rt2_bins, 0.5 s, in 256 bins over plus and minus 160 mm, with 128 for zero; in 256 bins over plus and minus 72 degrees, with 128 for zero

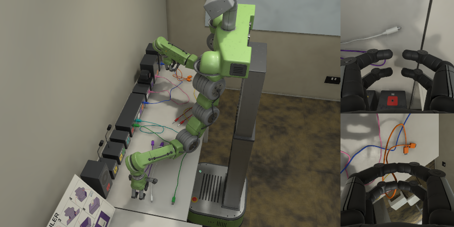R 387 -399 1029, -28 -33 -90, -37 -83 42, 0, tips 19 -5 131, 18 5 131, -18 7 132, -18 -6 132. L 350 526 924, 0 0 -100, 0 100 0, 14, tips 19 15 130, 18 -15 130, -18 -16 130, -18 15 130. Base. Camera -31 1261 2249, 20 -69 -70, -97 -24 -4

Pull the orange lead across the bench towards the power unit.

0 134 190 73 132 118 93 255 128 128 128 128 128 128 128 128 128 128 128 128 128 128 128 128 128 128 226 128 128 128 128 128 128 128 128 128 128 128 128 128 128 128
